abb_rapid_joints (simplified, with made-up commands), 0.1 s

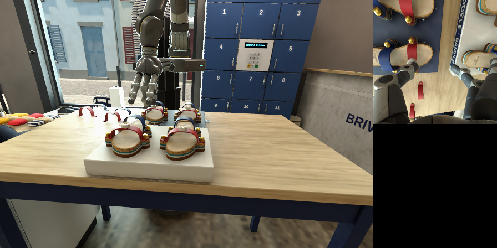R joints 47 32 -12 117 11 28 -31, 343 -433 114, 10 -11 -99, 65 -75 15, 80, tips 0 -53 176, 30 124 157, 0 51 178, -30 125 157. Torso joints 853. Base. Camera 932 -823 284, -65 67 -36, 71 70 3
MoveAbsJ [47.2,31.6,-12.0,116.9,10.7,28.3,-30.8], v10, fine, tool0;
g_MoveTo 80.1;
Set_thumb [0.0,-52.8,175.8];
Set_index [30.3,124.5,156.9];
Set_middle [0.0,50.7,177.9];
Set_ring [-30.3,124.5,157.2];
Set_torso [852.9];
Set_base [0.0,0.0,0.0];

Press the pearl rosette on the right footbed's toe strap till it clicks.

MoveAbsJ [47.7,32.8,-11.4,116.6,11.5,27.4,-31.0], v50, fine, tool0;
Set_thumb [0.0,-53.4,175.5];
Set_index [30.3,124.5,156.8];
Set_middle [0.0,50.6,177.9];
Set_ring [-30.3,123.9,157.9];
